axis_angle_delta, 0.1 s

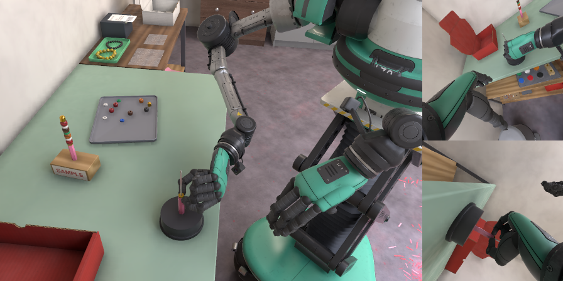R 550 -164 86, 90 -40 -18, 40 92 -3, 1, tips 18 35 106, 19 57 108, 6 45 63, -10 43 56, -22 42 51. L 437 52 147, 1 -1 -100, -86 51 -1, 96, tips 15 12 123, 21 -106 124, 4 -106 125, -13 -107 122, -28 -104 102. Camera 829 191 617, -55 -54 -64, -72 69 5

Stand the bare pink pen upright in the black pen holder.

right position: 0.0 0.0 -0.1; gripper: 0.2; thumb: 0.0 -0.2 0.0; index: -0.1 0.1 0.0; middle: 0.0 0.0 0.0; ring: 0.0 0.0 0.0; little: 0.0 0.0 0.0
left position: 0.0 0.0 0.0
